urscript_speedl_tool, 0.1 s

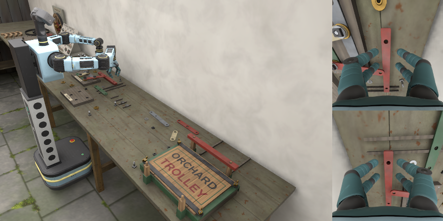R -416 882 1961, 2 100 -3, -79 0 -62, 38, tips 18 -27 131, 19 27 131, -19 27 131, -19 -27 131. L -564 883 2152, 2 100 -3, 79 0 61, 38, tips 18 27 131, 19 -26 131, -19 -27 131, -19 27 132. Base. Camera 1797, 2 53 85, 100 -3 0

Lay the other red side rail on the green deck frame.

speedl(in_tool([-0.096, 0.004, 0.089, 0.00, 0.00, 0.00]), a=5) # right
rq_move(168) # right
set_thumb([0.000, 0.000, 0.000]) # right
set_index([0.000, 0.000, 0.000]) # right
set_middle([0.000, 0.000, 0.000]) # right
set_ring([0.000, 0.000, 0.000]) # right
speedl(in_tool([-0.033, -0.014, 0.108, 0.00, 0.00, 0.00]), a=5) # left
rq_move(170) # left
set_thumb([0.000, 0.000, 0.000]) # left
set_index([0.000, 0.000, 0.000]) # left
set_middle([0.000, 0.000, 0.000]) # left
set_ring([0.000, 0.000, 0.000]) # left
set_base([0.000, 0.000, 0.00])
